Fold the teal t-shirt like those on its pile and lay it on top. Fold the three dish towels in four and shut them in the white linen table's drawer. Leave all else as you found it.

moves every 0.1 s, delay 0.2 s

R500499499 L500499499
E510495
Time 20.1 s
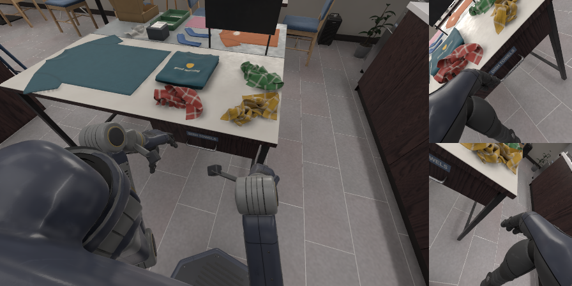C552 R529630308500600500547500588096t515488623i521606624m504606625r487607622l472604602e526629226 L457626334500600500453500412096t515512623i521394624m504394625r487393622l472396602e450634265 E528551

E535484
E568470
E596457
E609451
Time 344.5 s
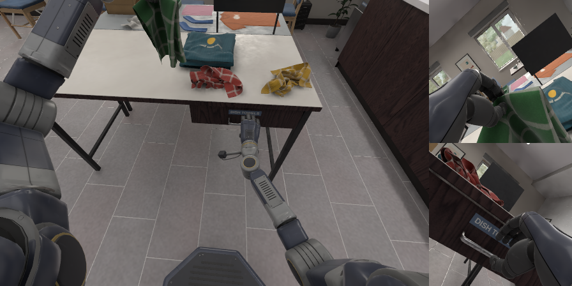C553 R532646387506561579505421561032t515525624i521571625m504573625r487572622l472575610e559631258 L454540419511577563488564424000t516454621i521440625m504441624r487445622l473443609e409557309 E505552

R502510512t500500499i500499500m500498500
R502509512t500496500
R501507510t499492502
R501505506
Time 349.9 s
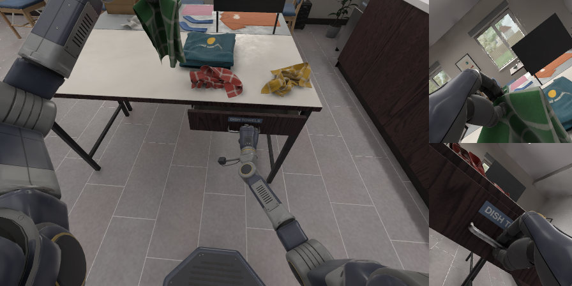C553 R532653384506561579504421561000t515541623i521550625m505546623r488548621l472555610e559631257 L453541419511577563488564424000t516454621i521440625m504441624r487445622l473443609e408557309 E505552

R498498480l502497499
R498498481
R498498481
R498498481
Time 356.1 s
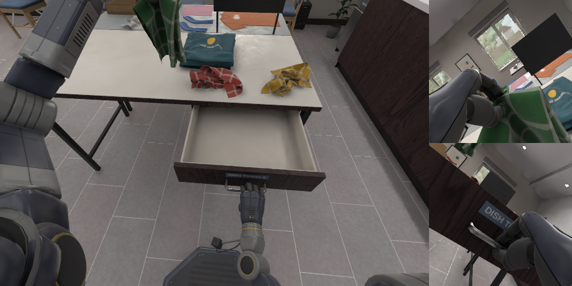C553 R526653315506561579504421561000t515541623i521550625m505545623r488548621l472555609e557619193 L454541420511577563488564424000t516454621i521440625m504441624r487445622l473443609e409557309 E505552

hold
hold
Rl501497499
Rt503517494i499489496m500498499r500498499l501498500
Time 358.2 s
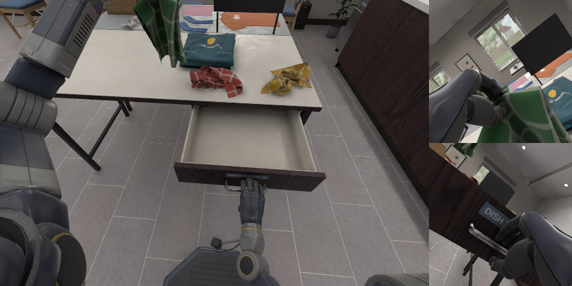C553 R526653315506561579505421561030t515524624i521569626m504569625r487569622l472571609e557619193 L454541420511577563488564424000t516454621i521440625m504441624r487445622l473443609e409557309 E505552

R501481483t500497500i500503500m500503500r500503500l500503500
R504476489499500500500m500503500r500503500
R507473496498500500500t500495500i500505500m500505500r500505500l500505500
R509470500498500501500
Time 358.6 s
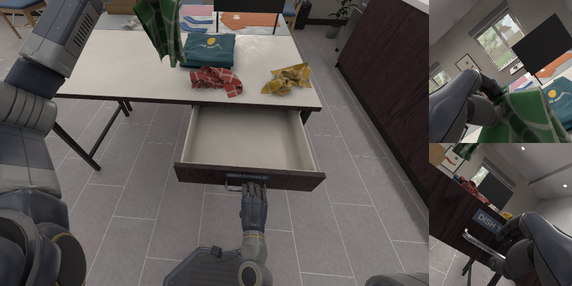C553 R526647309506561579504421561032t515523624i521570625m504570625r487571622l472572609e558614187 L454541420511577563488564424000t516454621i521440625m504441624r487445622l473443609e409557310 E505552

R509469501498500501500t500496500i500504500m500504500r500504500l501504500
R509470502498500500500t500496500i500504500m500504500r500504500l501504500
R509471504498500500500t500496500i500504500m500504500r500504500l500504500
R508471507t500495500i500505500m500505500r500505500l500505500
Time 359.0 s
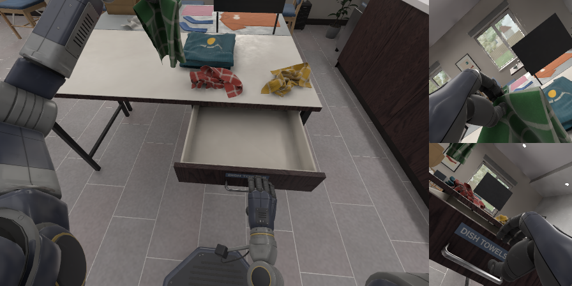C553 R530635308506564576505423564042t515519624i521575625m504575625r487576622l472577609e553607180 L454541420511577563488564424000t516454621i521440625m504441624r487445622l473443609e409557309 E505552

R508474508499500500500
R505484505e479497502
Re499502502
R501499499t500498500i500502500m500502500r500502500l500502500e507504501
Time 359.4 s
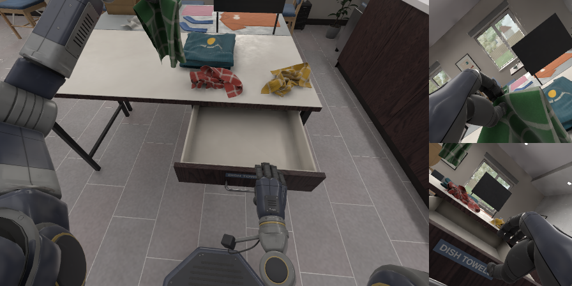C553 R533622311506566575505425566052t515514624i521581625m504581625r487581622l472583609e540603179 L454541420511577563488564424000t516454621i521440625m504441624r487445622l473443609e409557310 E505552

R503495501e493500502
R503490504499500500500m500501500e474495504
R502491503e476495504
Re490498502
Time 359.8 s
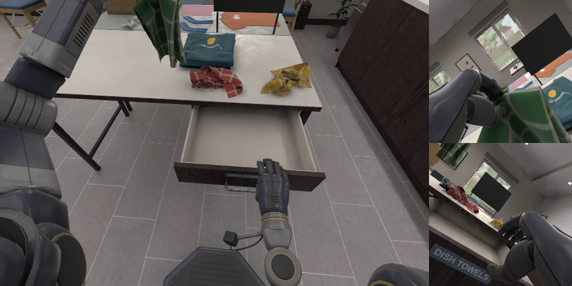C553 R534620312506566575505425566056t515512624i521582625m504583625r487583622l472585609e538603179 L454540420511577563488564424000t516454621i521440625m504441624r487445622l473443609e409557310 E505552

hold
hold
hold
hold
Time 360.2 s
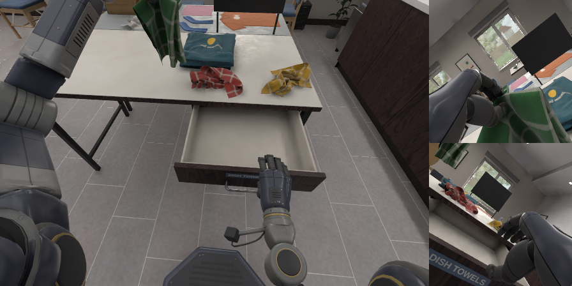C553 R534618313506567574505426567057t515511624i521583625m504583625r487583622l472586609e532602180 L454541420511577563488564424000t516454621i521440625m504441624r487445622l473443609e409557309 E505552

hold
hold
hold
hold
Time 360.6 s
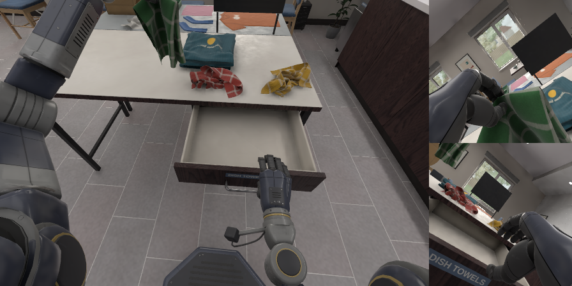C553 R534618313506567574505426567057t515511624i521583625m504583625r487583622l472586609e533602180 L454541420511577563488564424000t516454621i521440625m504441624r487445622l473443609e409557309 E505552

hold
hold
hold
hold
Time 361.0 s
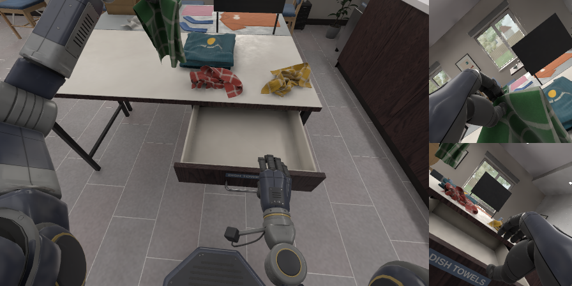C553 R534618313506567574505426567057t515511624i521583625m504583625r487583622l472586609e533602180 L454541420511577563488564424000t516454621i521440625m504441624r487445622l473443609e409557309 E505552

hold
hold
hold
hold
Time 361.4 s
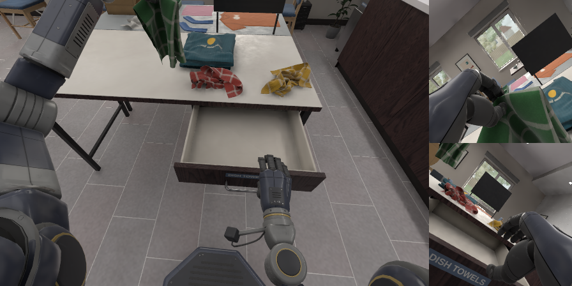C553 R534618313506567574505426567057t515511624i521583625m504583625r487583622l472586609e533602180 L454541420511577563488564424000t516454621i521440625m504441624r487445622l473443609e409557309 E505552

Re507504500
hold
Re514507501
Re520509501
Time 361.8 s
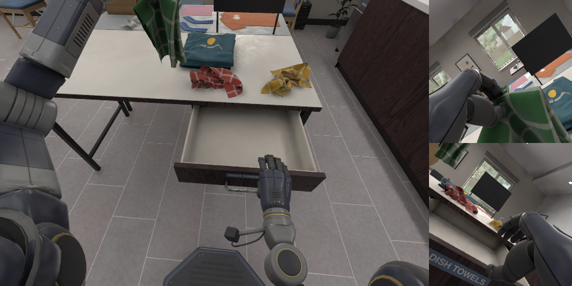C553 R534618313506567574505426567057t515511624i521583625m504583625r487583622l472586609e534603180 L454541420511577563488564424000t516454621i521440625m504441624r487445622l473443609e409557310 E505552

Re523510502
Re525510503
Re528511505
Re530511507
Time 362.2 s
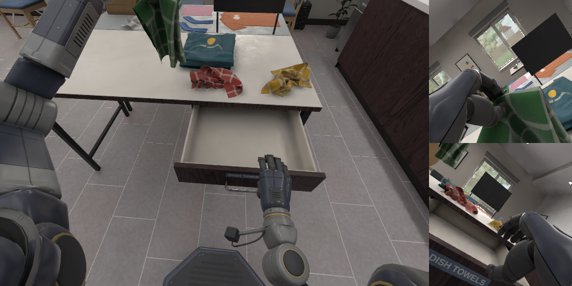C553 R534618313506567574505426567057t515511624i521583625m504583625r487583622l472586609e542606180 L454541420511577563488564424000t516454621i521440625m504441624r487445622l473443609e409557310 E505552

R502499502t500499500e520511509
R503498509e504512512
R505496517t500498500i500501500m500501500r500501500l500501500e497518520
R508495524499500500500e503527530
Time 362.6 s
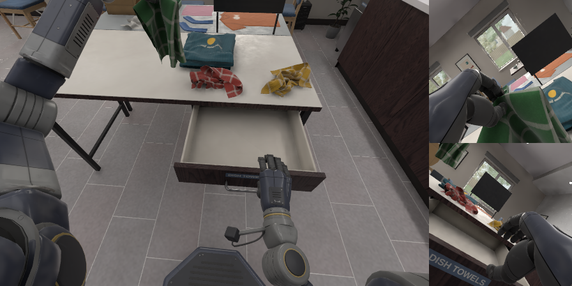C553 R535618314506567574505426567057t515511624i521583625m504583625r487583622l472586609e553611183 L454541420511577563488564424000t516454621i521440625m504441624r487445622l473443609e409557310 E505552

R509494528i500502500m500502500r500501500l500501500
R508494529499500501500m500501500r500501500
R508494529499500501500t500499500m500501500r500502500l500501500
R508493529499500500500r500501500
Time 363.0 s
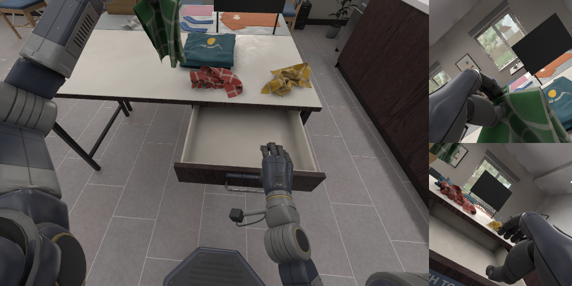C553 R538616324506568573505427568059t515510624i521584625m504584625r487584622l472587609e555621196 L454541420511577563488564424000t516454621i521440625m504441624r487445622l473443609e409557309 E505552

R507494525499500500500i500501500m500501500r500501500
R505495519
R504497512
hold
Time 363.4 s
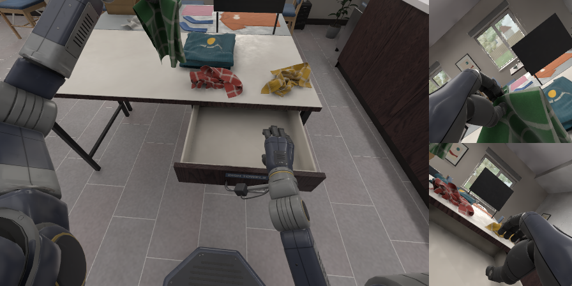C553 R540614335505569572505428569061t515509624i521585625m504585625r487586622l472588609e557630213 L454541420511577563488564424000t516454621i521440625m504441624r487445622l473443609e409557309 E505552

hold
hold
R500499499
hold
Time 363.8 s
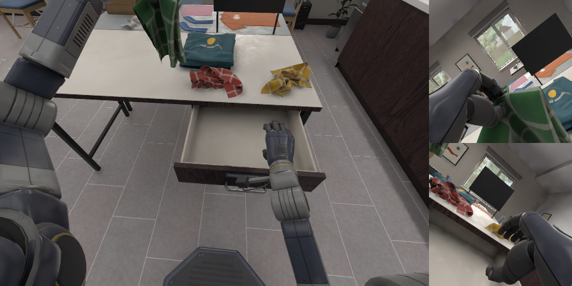C553 R541613340505569572505428569062t515509624i521585625m504585625r487586622l472588609e556631217 L454541420511577563488564424000t516454621i521440625m504441624r487445622l473443609e409557309 E505552

hold
hold
hold
hold
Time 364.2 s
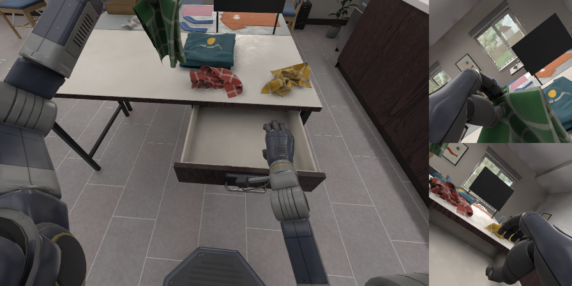C553 R541613340505569572505428569062t515509624i521585625m504585625r487586622l472588609e556631217 L454541420511577563488564424000t516454621i521440625m504441624r487445622l473443609e409557309 E505552

hold
hold
hold
hold
hold
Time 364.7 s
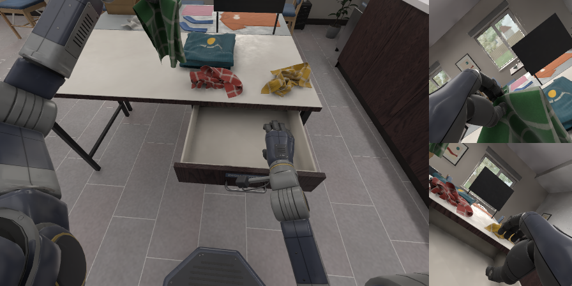C553 R541613340505569572505428569062t515509624i521585625m504585625r487586622l472588609e556631217 L454541420511577563488564424000t516454621i521440625m504441624r487445622l473443609e409557309 E505552

hold
R501499499
R502497500501501501500
R502494502503501503500
R503491504505501505500
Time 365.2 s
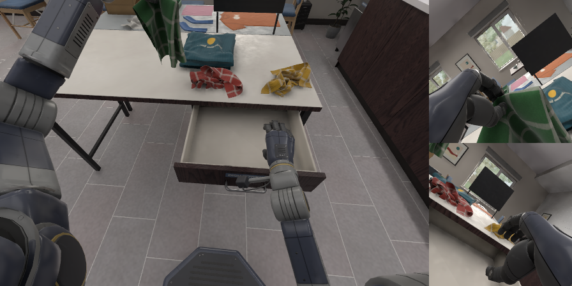C553 R542613340505569572505428569062t515509624i521585625m504585625r487586622l472588609e556631217 L454541420511577563488564424000t516454621i521440625m504441624r487445622l473443609e409557309 E505552

R505488505506502506500
R505485505507502507500
R505483506509502508500
R506481506510502509500
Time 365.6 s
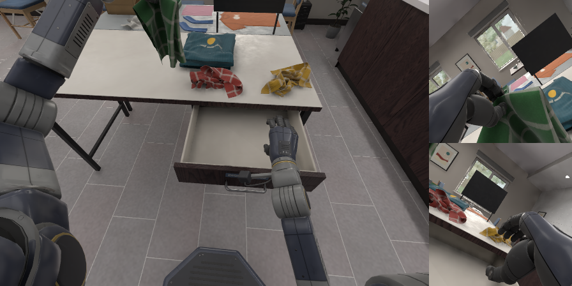C553 R543608342502564577513424563062t515509624i521585625m504585625r487586622l472588609e556631218 L454541420511577563488564424000t516454621i521440625m504441624r487445622l473443609e409557309 E505552

R506478506511501510500
R506476507513500511500
R505475506514498511500
R504474505514497512500
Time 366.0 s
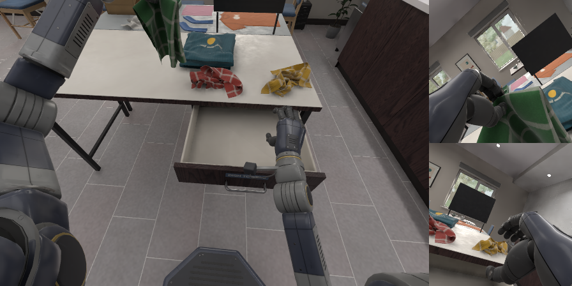C553 R545599346495551586526417550062t515509624i521585625m504585625r487586622l472588609e555632221 L454541420511577563488564424000t516454621i521440625m504441624r487445622l473443609e409557309 E505552

R504472504514496512500
R503473503514494512500
R501474502513492512500
R499474501512490512500
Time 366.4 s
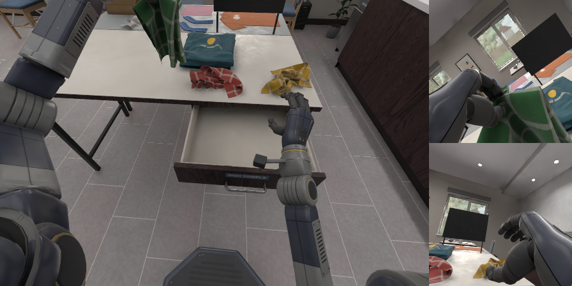C553 R546587349483530594539414534062t515509624i521585625m504585625r487586622l472588609e554633224 L454541420511577563488564424000t516454621i521440625m504441624r487445622l473443609e409557309 E505552

R498476501511488511500
R497479500509486511500
R496482499507485510500
R495486499505484509500
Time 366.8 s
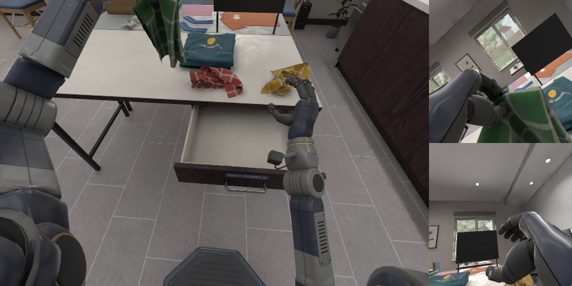C553 R544575350464509593549417527062t515509624i521585625m504585625r487586622l472588609e553634229 L454541420511577563488564424000t516454621i521440625m504441624r487445622l473443609e409557309 E505552

R495490500501482509500
R495494500498482509500
R495498501496482508500
R496501502493483507500e509500513
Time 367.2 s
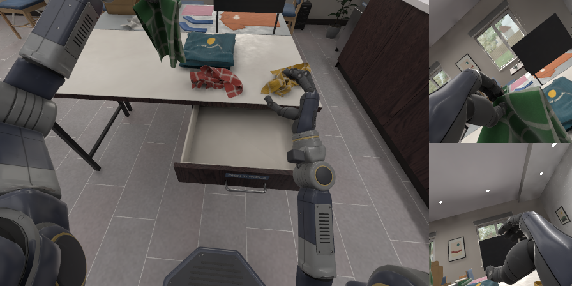C553 R541570350442498581552423536062t515509624i521585625m504585625r487586622l472588609e554634234 L454541420511577563488564424000t516454621i521440625m504441624r487445622l473443609e409557309 E505552

R498504503490484505500
R499507504488486503500
R499508505486489500500e515498516
R503510507484493495500e523496519
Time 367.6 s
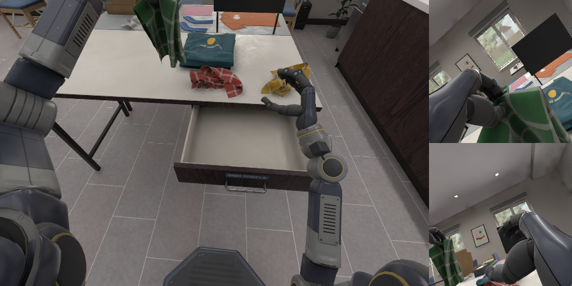C553 R538571351423501564547433557062t515509624i521585625m504585625r487586622l472588609e557634240 L454541420511577563488564424000t516454621i521440625m504441624r487445622l473443609e409557309 E505552

R508511508485497487500e530494520
R511511508488502480500e535491519
R515511506491507475500e538489514
R518511504494509473500e538487509
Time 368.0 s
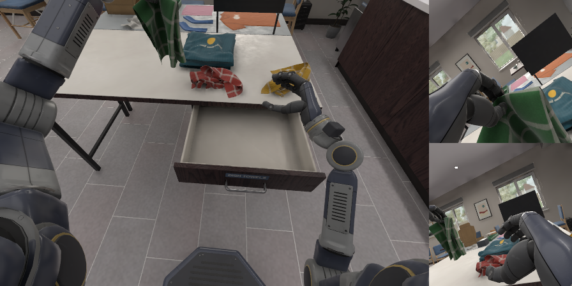C553 R540577354420525555533442575062t515509624i521585625m504585625r487586622l472588609e566632247 L454541420511577563488564424000t516454621i521440625m504441624r487445622l473443609e409557309 E505552

R522512502495509473500e536486505
R525514500496510474500e534485501
R527514499496510475500e532485497
R528513497496510477500e530484495
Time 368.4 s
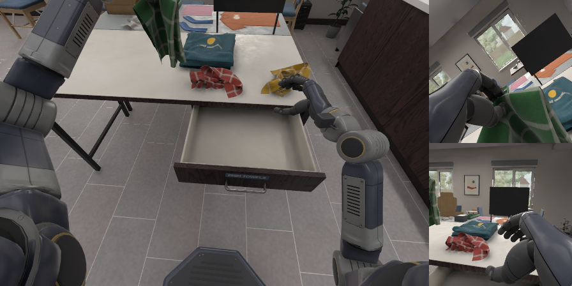C553 R550584356445558560519439577062t515509624i521586625m504585625r487586622l472588609e582627252 L454540420511577563488564424000t516454621i521440625m504441624r487445622l473443609e408557309 E505552

R528512496496509480500e527485493
R528512495496509483500e523486492
R526510494496508484500e520487492
R524508493497507486500e517488492
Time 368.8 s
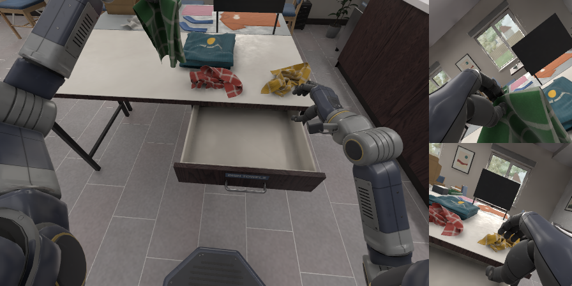C553 R563591356477575562510439578062t515509624i521585625m504585625r487586622l472588609e595621249 L454541420511577563488564424000t516454621i521440625m504441624r487445622l473443609e408557309 E505552

R520506494498506489500e514490493
R516505494498505492500e511491494
R512504495498504494500e508493496
R508502496499502495500
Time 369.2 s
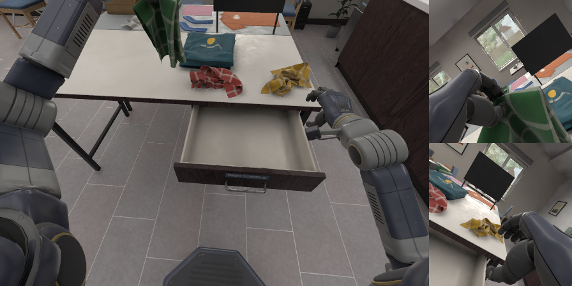C553 R574594353498580560507440580062t515509624i521585625m504585625r487586622l472588609e602616245 L453541420511577563488564424000t516454621i521440625m504441624r487445622l473443609e408557309 E505552

R504501498499501498500
hold
R499499499500500500500
R500499499
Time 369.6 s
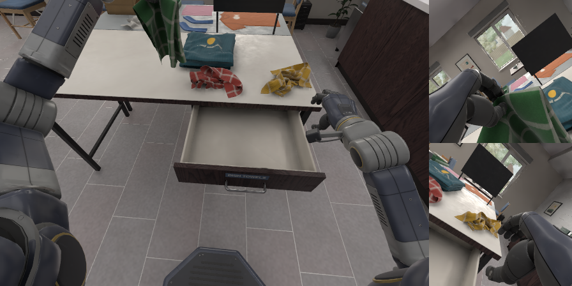C553 R577596352504581558506441581062t515509624i521586625m504585625r487586622l472588609e604614243 L454541420511577563488564424000t516454621i521440625m504441624r487445622l473443609e408557309 E505552

hold
L499499498
L499499497 B501500499
L498499495 B502501498
L498499494500499500500 B504502498
L496500493 B505502497
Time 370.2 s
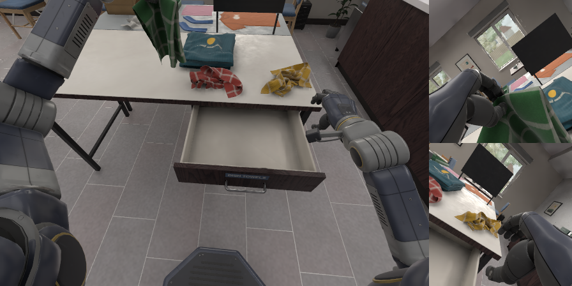C553 R577596352504581559506441581062t515509624i521585625m504585625r487586622l472588609e605614243 L453541419511577563488564424000t516454621i521440625m504441624r487445622l473443609e408557309 E505552

L495500492 B506502496
L495499490500499500500 B507502495
L496498488 B509503495
L494499487500499500500 B510504494
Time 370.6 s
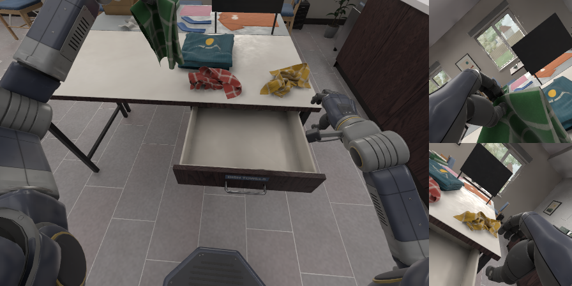C553 R577596352504581558506441581062t515509624i521585625m504585625r487586622l472588609e605614243 L452541417510577563488564424000t516454621i521440625m504441624r487445622l473443609e406558307 E505552

L493500487500498500500 B510504493
L492500485e490502492 B511504492
L493499483500498500500e489500491 B512504492
L493499482 B513504491
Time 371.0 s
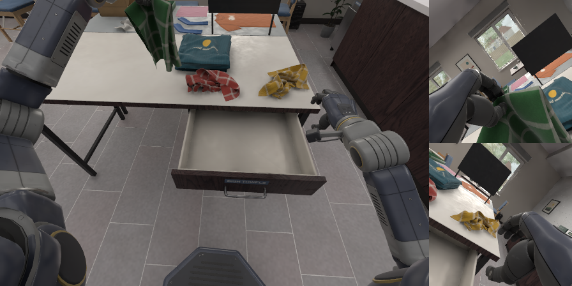C553 R577596352504581558506441581062t515509624i521586625m504585625r487586622l472588609e605614243 L449541412509577564490564424000t516454621i521440625m504441624r487445622l473443609e402560305 E505552

L492500482500498500500 B513505491
L492499481 B514505491
L491499480499498500500 B515505490
L492499480499498500500 B515505490
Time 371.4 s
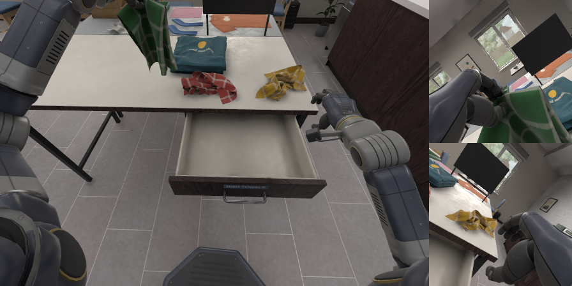C553 R577595352504581559506441581062t515509624i521586625m504585625r487586622l472588609e605614244 L446540404507576564492565424000t516454621i521440625m504441624r487445622l473443609e397560300 E505552

L493499480500498500500 B515506490
L491499479500498500500e488502486 B515506490
Re500499500 L491499478500498500500 B516505489
L492500478500498500500 B516505489
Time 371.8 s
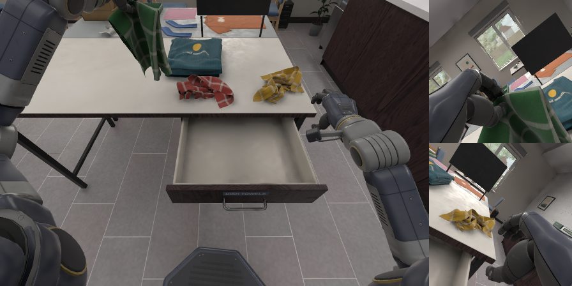C553 R577595352504581558506441581062t515509624i521586625m504585625r487586622l472588609e605614244 L442540396505577564495564424000t516454621i521440625m504441624r487445622l473443609e393562296 E505552

L494500480500498500500 B516506490
L493499480500498500500 B515506490
L492499479500498500500e491498487 B515505490
L493499479499498500500e492497488 B514505490
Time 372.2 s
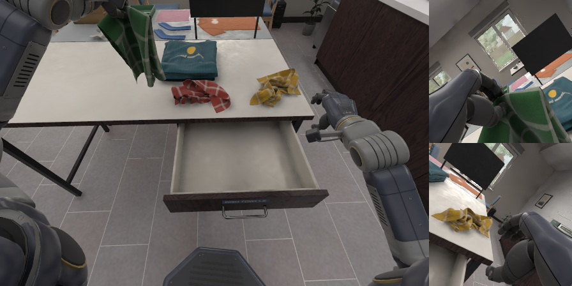C553 R577596352504581558506441581062t515509624i521585625m504585625r487586622l472588609e604614243 L439540387503576564497565424000t516454621i521440625m504441624r487445622l473443609e388564290 E505552

L494499480499498500500 B514505491
L494499482500498500500 B513505491
L495500483 B513504492
L496499483500499500500 B512504492
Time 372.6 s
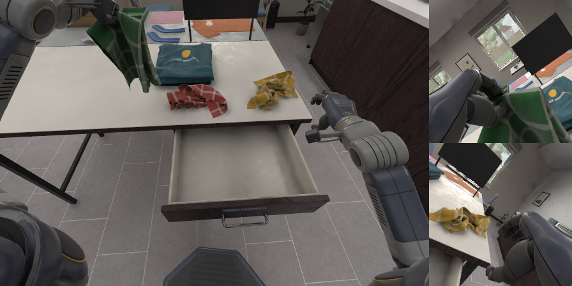C553 R577596352504581559506441581062t515509624i521585625m504585625r487586622l472588609e604614243 L436541378501577564499564423000t516454621i521440625m504441624r487445622l473443609e385565285 E505552

L496499484 B511504492
L496499485500499500500 B510504493
L496499486500498500500 B509503494
L497499488e496498493 B508503495
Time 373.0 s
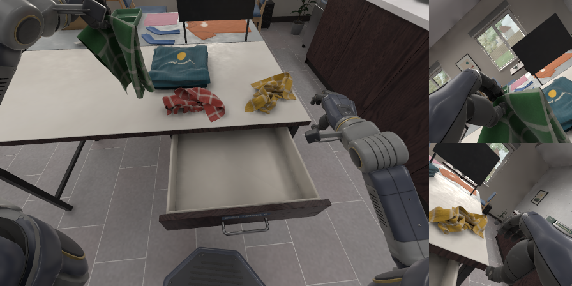C553 R577596352504581558506441581062t515509624i521586625m504585625r487586622l472588609e604614243 L434541371500577564501564423000t516454621i521440625m504441624r487445622l473443609e383566280 E505552

L498499490500499500500 B507502495
L498499492 B506502496
L499499493 B505502497
L499499494 B503501498
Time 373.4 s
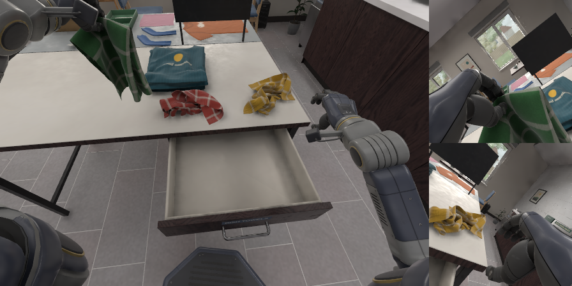C553 R577595352504581558506441581062t515509624i521585625m504585625r487586622l472588609e605614244 L432540366499577564503564423000t516454621i521440625m504441624r487445622l473443609e381565277 E505552

L499499496 B502501499
L500499497
L500499498500499500500
hold
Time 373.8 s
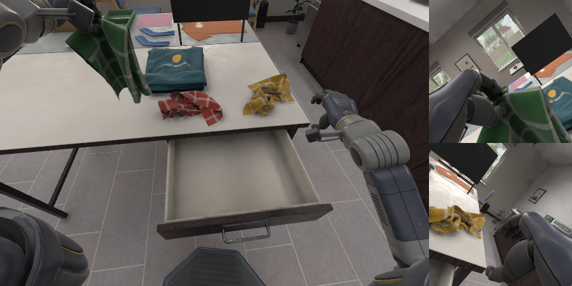C553 R577595352504581558506441581062t515509624i521585625m504585625r487586622l472588609e605614244 L431540364499577564503564423000t516454621i521440625m504441624r487445622l473443609e381566276 E505552

hold
hold
hold
hold
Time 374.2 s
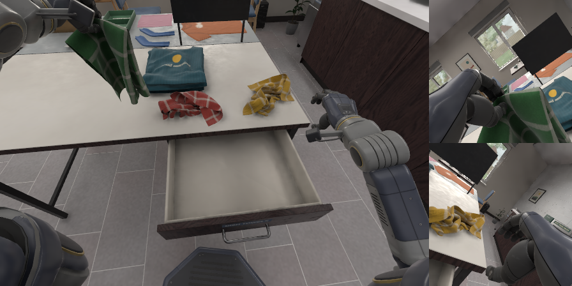C553 R577595352504581559506441581062t515509624i521585625m504585625r487586622l472588609e605614244 L431540364498577564503564423000t516454621i521440625m504441624r487445622l473443609e381565276 E505552

hold
hold
hold
hold
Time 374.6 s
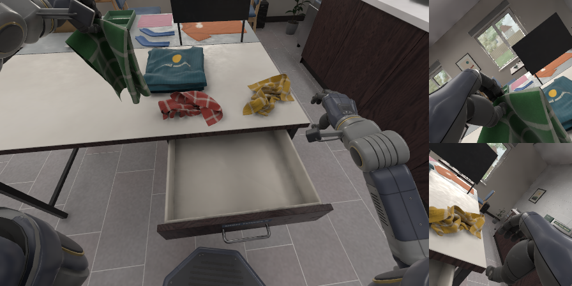C553 R577595352504581558506441581062t515509624i521586625m504585625r487586622l472588609e605614244 L431540364498577564503564423000t516454621i521440625m504441624r487445622l473443609e381565276 E505552

hold
hold
hold
hold
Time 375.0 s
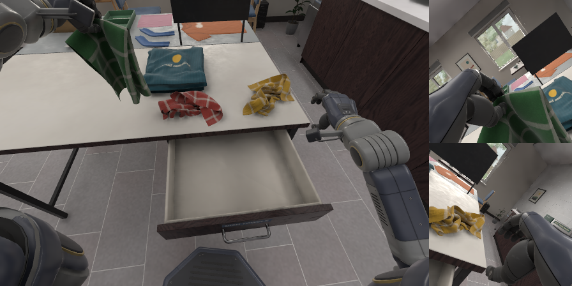C553 R577595352504581558506441581062t515509624i521585625m504585625r487586622l472588609e605614244 L431540364498577564503564423000t516454621i521440625m504441624r487445622l473443609e381565276 E505552

hold
hold
hold
hold
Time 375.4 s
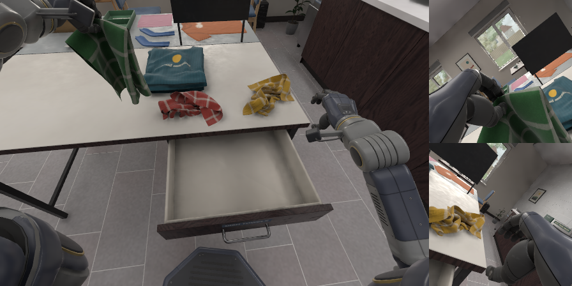C553 R577595352504581559506441581062t515509624i521586625m504585625r487586622l472588609e605614244 L431540364498577564503564423000t516454621i521440625m504441624r487445622l473443609e381565276 E505552

hold
L502501496499503500500
L505502494498506501500
L508503491497508502500
L510505489496510502500
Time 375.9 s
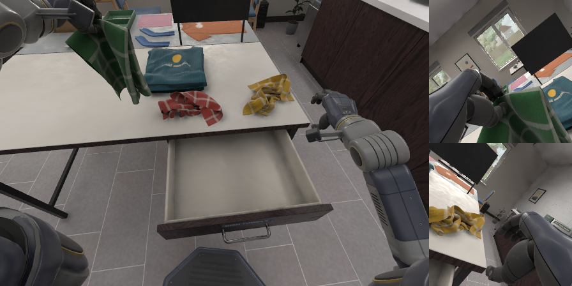C553 R577595352504581558506441581062t515509624i521585625m504585625r487586622l472588609e605614244 L432541364499577563502563423000t516454621i521440625m504441624r487445622l473443609e380566276 E505552

L511507489495512501500
L511507489494512501500
L511507489495512502500
L512507489495512502500
